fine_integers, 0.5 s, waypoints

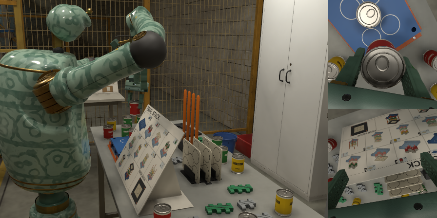R 325 -126 397, 0 0 -100, 0 100 0, 110. L 386 327 213, -13 -13 -98, -72 70 0, 52. Base. Camera 119 -1180 563, 26 94 -23, 96 -26 1
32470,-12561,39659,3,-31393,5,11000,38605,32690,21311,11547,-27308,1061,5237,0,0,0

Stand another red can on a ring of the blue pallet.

32467,-12584,39657,4,-31403,-8,11000,33963,20580,18684,8386,-28285,837,4021,0,0,0
